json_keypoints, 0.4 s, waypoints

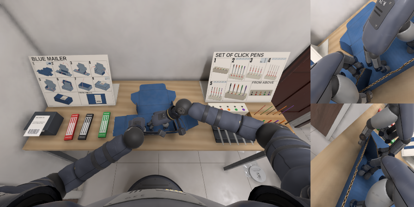R 423 -19 18, 6 1 -100, -4 100 1, 51, tips 15 14 124, 24 80 125, 6 80 125, -10 40 66, -22 39 60. L 391 67 47, 1 1 -100, -100 -8 -1, 31, tips 15 -24 125, 23 -76 125, 6 -64 126, -10 -40 66, -21 -39 60. Base. Head 0 54. Camera 119 -1 671, 59 0 -81, 0 -100 0
{"right": {"points": [416.0, -20.0, 137.4, 424.3, -54.6, 17.3, 421.5, 16.8, 17.8], "thumb": [15.2, 13.8, 124.3], "index": [23.9, 80.0, 125.3], "middle": [6.2, 80.4, 125.2], "ring": [-9.7, 40.3, 66.2], "little": [-21.7, 39.4, 59.7]}, "left": {"points": [390.0, 66.6, 167.2, 366.2, 65.3, 46.9, 416.8, 69.1, 47.5], "thumb": [14.7, -24.1, 124.5], "index": [23.3, -76.1, 125.5], "middle": [6.0, -63.7, 125.5], "ring": [-10.2, -40.3, 66.0], "little": [-21.1, -39.0, 59.6]}, "base": [0.0, 0.0, 0.000], "head": [-0.002, 0.948]}

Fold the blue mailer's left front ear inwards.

{"right": {"points": [415.4, -20.0, 119.9, 423.1, -56.9, 0.2, 420.4, 16.5, 0.0], "thumb": [15.8, 17.4, 124.6], "index": [24.4, 90.6, 125.5], "middle": [6.1, 80.8, 125.1], "little": [-21.5, 39.4, 59.8]}, "left": {"points": [391.9, 64.3, 164.7, 373.6, 63.2, 44.7, 409.4, 65.8, 44.6], "thumb": [15.8, -38.3, 121.5], "index": [23.3, -69.1, 124.5], "middle": [5.9, -55.5, 122.6], "ring": [-10.2, -40.3, 64.0], "little": [-21.1, -39.0, 57.6]}, "base": [0.1, 0.0, 0.000]}
